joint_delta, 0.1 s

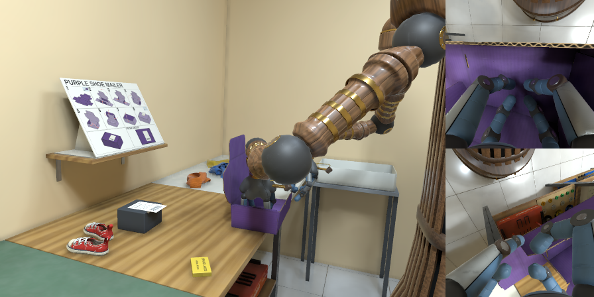R joints 92 59 -127 129 54 -64 17, 422 -212 49, 12 39 -91, 86 43 29, 15, tips 0 0 179, 34 0 132, 0 34 132, -34 0 132. L joints 48 53 -109 110 55 -71 26, 526 16 26, 2 -31 -95, -74 64 -22, 29, tips 0 24 178, 25 0 179, 0 -24 179, -25 -1 179. Torso joints 401. Base. Camera 206 1184 471, 37 -91 -16, -92 -38 3

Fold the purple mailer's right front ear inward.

R490487505500488490521499t500500500i500500500m500500500r500500500 L503496494492500506493513t500513505i500500500m500500500r487505506 B500500500
